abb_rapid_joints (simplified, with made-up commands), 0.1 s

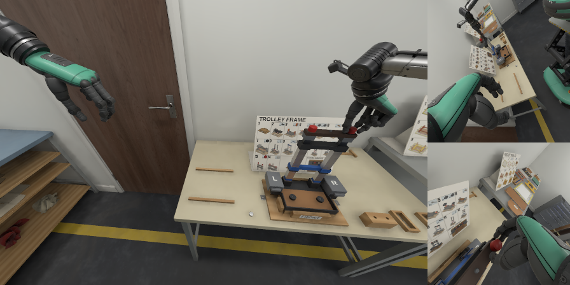R joints 126 53 -121 86 74 -96 102, 547 -406 1121, 0 0 -100, 25 -97 0, 30, tips 14 25 124, 24 70 126, 6 69 126, -10 40 63, -21 39 57. L joints 71 69 -31 93 117 -106 -47, 408 335 1211, 0 0 -100, -17 99 0, 38, tips 15 -20 125, 24 -73 125, 7 -74 126, -10 -40 66, -21 -39 60. Torso joints 307. Base. Head 5 35. Camera 116 8 1376, 78 7 -62, 9 -100 -1
T_ROB_R: MoveAbsJ [126.3,52.6,-121.3,86.1,73.6,-95.5,102.3], v10, fine, tool0;
T_ROB_R: g_MoveTo 29.9;
T_ROB_R: Set_thumb [14.5,24.6,124.4];
T_ROB_R: Set_index [24.0,69.7,125.5];
T_ROB_R: Set_middle [5.9,69.2,125.6];
T_ROB_R: Set_ring [-9.7,40.3,63.1];
T_ROB_R: Set_little [-21.4,39.3,57.4];
T_ROB_L: MoveAbsJ [71.3,69.5,-31.3,93.1,116.7,-105.8,-47.3], v10, fine, tool0;
T_ROB_L: g_MoveTo 38.3;
T_ROB_L: Set_thumb [15.4,-20.1,124.6];
T_ROB_L: Set_index [23.7,-73.3,125.4];
T_ROB_L: Set_middle [6.7,-73.6,125.6];
T_ROB_L: Set_ring [-10.0,-40.0,65.7];
T_ROB_L: Set_little [-21.0,-39.3,59.7];
Set_torso [307.4];
Set_base [0.0,0.0,0.0];
Set_head [5.1,34.6];

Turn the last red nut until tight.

T_ROB_R: MoveAbsJ [127.0,54.7,-121.1,88.5,72.2,-92.8,97.8], v100, fine, tool0;
T_ROB_R: g_MoveTo 30.4;
T_ROB_R: Set_thumb [14.5,24.4,124.4];
T_ROB_R: Set_index [23.9,69.9,125.6];
T_ROB_R: Set_middle [5.9,68.7,125.6];
T_ROB_R: Set_ring [-9.7,40.4,64.5];
T_ROB_R: Set_little [-21.3,39.3,58.5];
T_ROB_L: MoveAbsJ [71.3,69.5,-31.2,93.2,116.8,-105.8,-47.2], v10, fine, tool0;
T_ROB_L: Set_thumb [15.5,-19.5,124.6];
T_ROB_L: Set_ring [-10.1,-40.3,65.0];
T_ROB_L: Set_little [-20.8,-39.3,59.8];
Set_base [0.0,-0.1,0.0];
